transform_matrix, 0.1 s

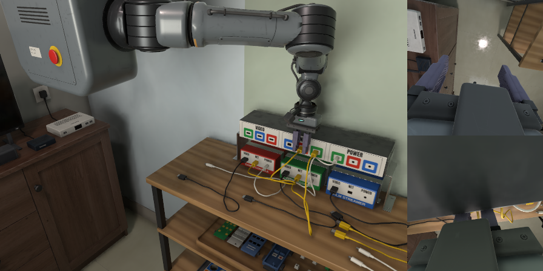R 444 -459 161, -7 -1 -100, 0 -100 1, 24. L 360 370 359, 0 0 -100, 0 -100 0, 94. Base. Camera -471 -782 704, 69 55 -46, 60 -80 -5
right matrix: 0.998 -0.002 -0.070 0.444 -0.003 -1.000 -0.005 -0.459 -0.070 0.006 -0.998 0.161; gripper: 0.024
left matrix: 1.000 0.000 0.000 0.360 0.000 -1.000 0.000 0.370 0.000 0.000 -1.000 0.359; gripper: 0.094
base: 0.000 0.000 0.000

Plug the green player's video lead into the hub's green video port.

right matrix: 0.997 -0.001 -0.072 0.443 -0.002 -1.000 -0.006 -0.459 -0.072 0.006 -0.997 0.169; gripper: 0.029
